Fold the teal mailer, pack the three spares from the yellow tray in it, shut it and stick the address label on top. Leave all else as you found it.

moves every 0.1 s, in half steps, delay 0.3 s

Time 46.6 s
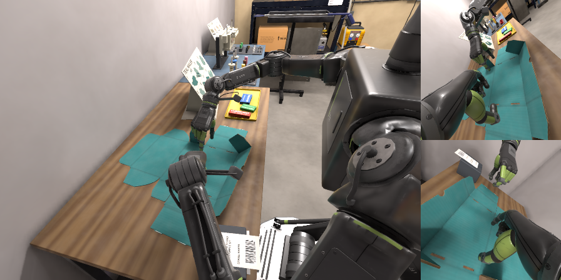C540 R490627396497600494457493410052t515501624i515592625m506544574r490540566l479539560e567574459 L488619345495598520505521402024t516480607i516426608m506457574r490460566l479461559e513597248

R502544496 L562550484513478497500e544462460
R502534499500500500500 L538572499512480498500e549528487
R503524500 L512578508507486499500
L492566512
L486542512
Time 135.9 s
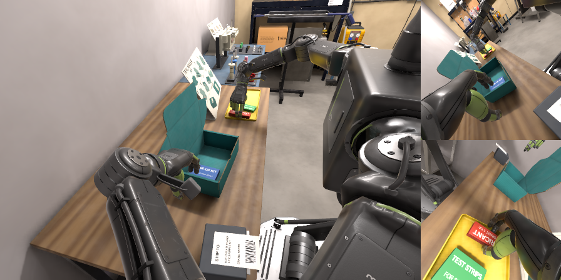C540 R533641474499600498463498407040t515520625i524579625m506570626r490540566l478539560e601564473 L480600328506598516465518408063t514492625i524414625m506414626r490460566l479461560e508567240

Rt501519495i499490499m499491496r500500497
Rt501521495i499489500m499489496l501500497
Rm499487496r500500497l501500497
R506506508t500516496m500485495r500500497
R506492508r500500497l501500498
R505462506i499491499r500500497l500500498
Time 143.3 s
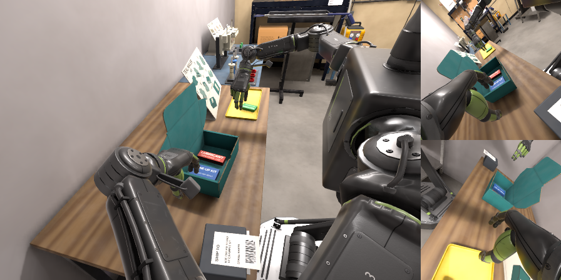C540 R534620464500600499454499411071t515504624i523589626m506589626r490540566l479539559e613555473 L480600328506598516465517408063t514492625i524414625m506414626r490460566l479461560e508567239

R545512587500506500500
R528508552
R510502515
hold
hold
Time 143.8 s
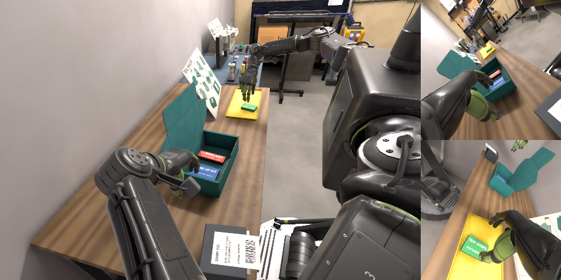C540 R547624491500600499449499414071t515504624i523589626m506589626r490540566l479539559e615557473 L480600328506598516465517408063t514492625i524414625m506414626r490460566l479461560e508567240

hold
hold
R500532497t500501500
R499564496
R499566496
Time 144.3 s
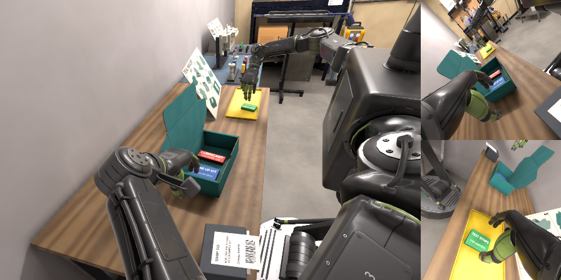C540 R548625493500600499449500414071t515504624i523589626m506589626r490540566l479539559e614558473 L480600328506598516465517408063t514492625i524414625m506414626r490460566l479461560e508567240

R500554497
R503540497
R504528499503500500500
R500514497
hold
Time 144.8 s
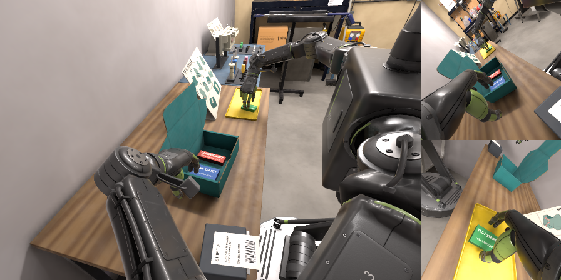C540 R548638492500600499449499414070t515505624i523589626m506589626r490540566l479539559e610562473 L480600328506598516465517408063t514492625i524414625m506414626r490460566l479461560e508567240

hold
R502498499t500506500i500497500m500495500
hold
Rt500506500i500497500
Rt500505500i500496500m500495500
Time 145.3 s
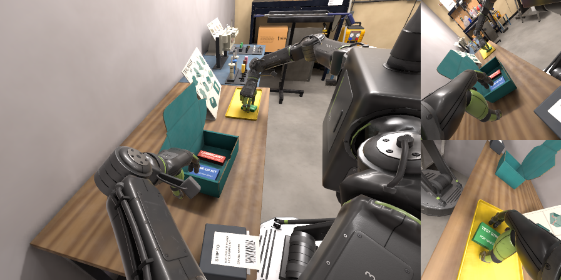C540 R548643492500600500449500414069t515505624i523589626m506589625r490540566l479539559e609564473 L480600328506598516465517408063t514492625i524414625m506414626r490460566l479461560e508567239

Rt500504500m500495500
Rt500504500i500496500m500495500
Rt500504500i500496500m500495500
Rt500504500i500496500m500495500
Rt500504500i500496500m500495500
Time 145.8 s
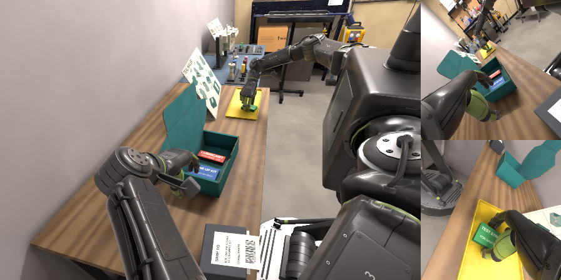C540 R548643492500600500449500414054t515513624i523584626m506581625r490540566l479539559e609564473 L480600328506598516465517408063t514492625i524414625m506414626r490460566l479461560e508567240

Rt500499500i500495500m501500500
Ri500495500
Ri500494500
Rt500504500i500499500m500497500
Rt501514499i500496499m499493499r500501498l500501499
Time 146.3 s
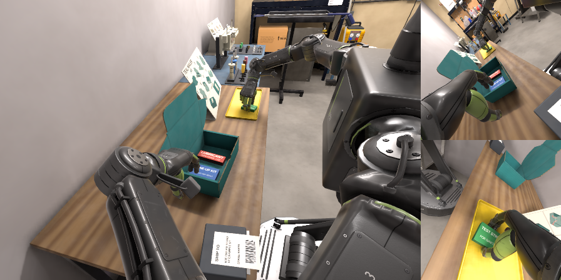C540 R548643492500600500449500414048t515514624i523578626m506578626r490540566l479539559e609564473 L480600328506598516465517408063t514492625i524414625m506414626r490460566l479461560e508567240

Rt502523496i499492498m499490497r500500497l500500497
Rt502523496i499490498m499490497l501500497
Rt501523495i499488498m500488497r500500497l501500497
Rr500500497l501501498
R502494499l500500498
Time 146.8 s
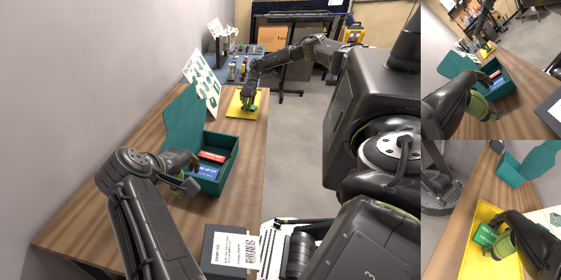C540 R548643492500600500449500414045t515517624i523576625m506576625r490540564l479539557e609564473 L480600328506598516465517408063t514492625i524414625m506414626r490460566l479461560e508567240

R502482499r500500497l500500498
R500466497e507482502
R499436498r500501497l500501498
R500414500
R502440499
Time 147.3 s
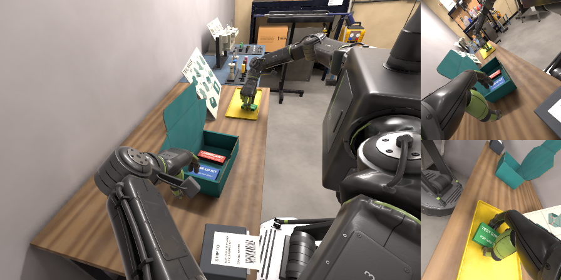C540 R548640492500600500449500414044t515517624i524576625m506576625r490540560l479539554e610563473 L480600328506598516465517408063t514492625i524414625m506414626r490460566l479461560e508567240

Rr499501498l500501499
hold
hold
R502496499
Rr500502499l500501499
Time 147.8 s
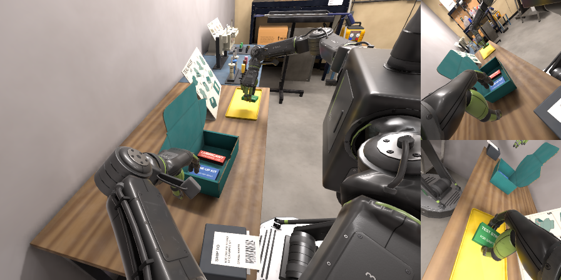C540 R548628492500600501449501414044t515517624i524576625m506576625r490541557l479541552e614558473 L480600328506598516465517408063t514492625i524414625m506414626r490460566l479461560e508567240

R491492477500498500500
R470484437500496500500
R456476411500494500500
R454474403498492501500
R454476403498492501500
